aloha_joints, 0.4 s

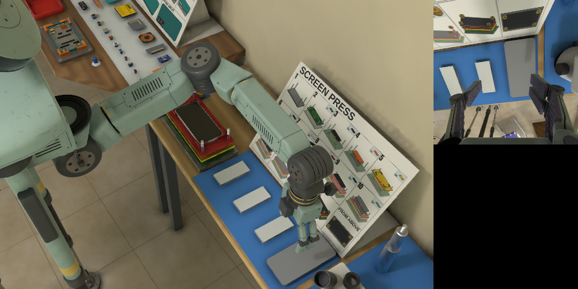R joints 0 108 92 90 72 89 -82, 602 -393 90, 0 1 -100, -14 -99 -1, 91. Torso joints 530. Camera 154 -799 1099, 32 55 -77, 86 -51 -1
[0.000, 1.890, 1.601, 1.577, 1.248, 1.550, -1.423, 0.76, 0.530]

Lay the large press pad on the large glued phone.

[0.118, 1.838, 1.681, 1.469, 1.292, 1.491, -1.560, 0.76, 0.530]
